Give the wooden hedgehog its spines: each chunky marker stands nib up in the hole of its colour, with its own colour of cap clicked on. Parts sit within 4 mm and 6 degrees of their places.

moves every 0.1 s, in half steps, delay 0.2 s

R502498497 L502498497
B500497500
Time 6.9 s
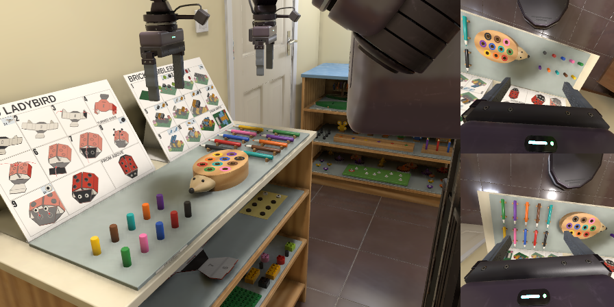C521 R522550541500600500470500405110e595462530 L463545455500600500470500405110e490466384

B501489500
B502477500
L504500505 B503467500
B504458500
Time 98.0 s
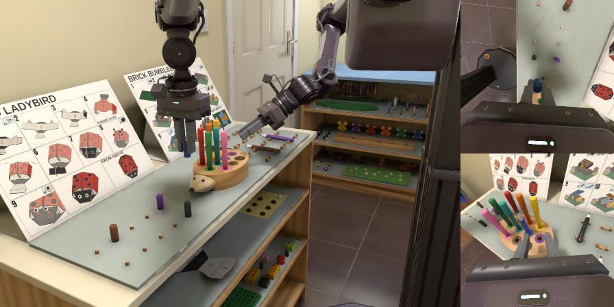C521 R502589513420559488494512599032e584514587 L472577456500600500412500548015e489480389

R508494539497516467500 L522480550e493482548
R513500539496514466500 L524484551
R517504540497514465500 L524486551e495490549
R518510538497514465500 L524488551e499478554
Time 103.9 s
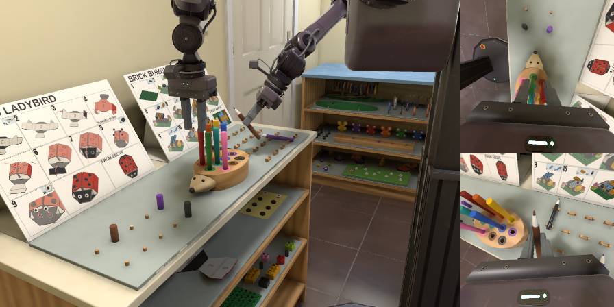C521 R505585530433574494502509600013e597502591 L471573472500600500412500548030e487474406

R479472481508484536500 L440522412e506502454
R477472480508486536500 L443528415
R482476484505488532500 L444536416
R486478489504490524500 L445542419
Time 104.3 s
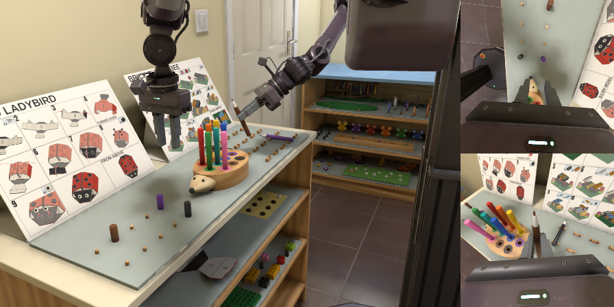C521 R500579526416554489489503599013e597506590 L458578453500600500412500548030e488475394

R494488494501496513500 L447546423e502534475
R499496497 L449550424e500540481
L449550424e500544486
R501498498502500501500 L451550425e500546493
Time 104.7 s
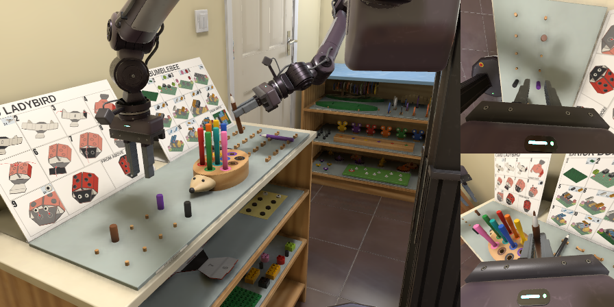C521 R498577525411544486484500599013e596507590 L445589435501600500412500548030e489482387

L457544437
R503498499 L468532451
L484516473
hold
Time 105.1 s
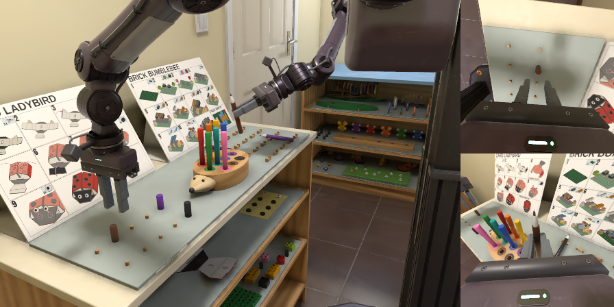C521 R498577525411544486484499599013e596508590 L436598422501600500412501548030e489489386

hold
hold
hold
hold
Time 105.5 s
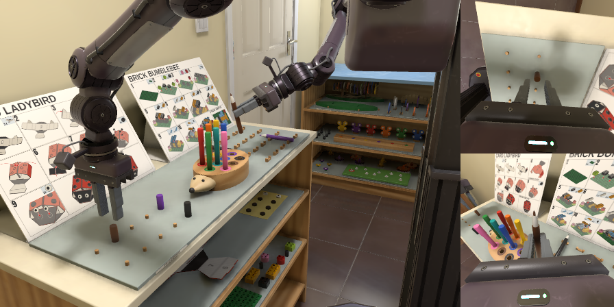C521 R498577525411544486484500599013e596508590 L435599420500600500412500548030e489490386

L503498502
hold
hold
hold
R506502466498496506500 L503518499
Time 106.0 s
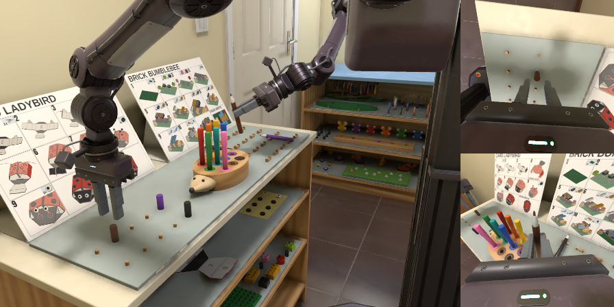C521 R498577525411544486484499599013e596508590 L435599421500600500412500548030e489490386

R510504430497492512500 L503536499
R512506408496492517500 L503542499
R511506398495490518500e441576462 L503536499
R502508397495490518500 L504528498
